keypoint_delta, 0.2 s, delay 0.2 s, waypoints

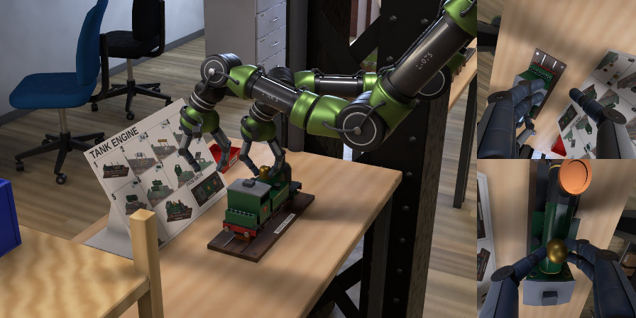R 54 752 1543, 13 99 -3, 96 -14 -24, 23, tips 0 -21 145, 12 19 146, -12 19 146. L -82 673 1414, 14 99 -1, -98 14 11, 38, tips 0 29 146, 12 -27 146, -12 -27 146. Base. Camera 1756, -1 42 91, 100 2 0

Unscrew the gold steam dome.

R510500514501502511467498441t500495500i500505500m500505500 L500500500497500500505499499t500500499i500500500m500500500 B500500500
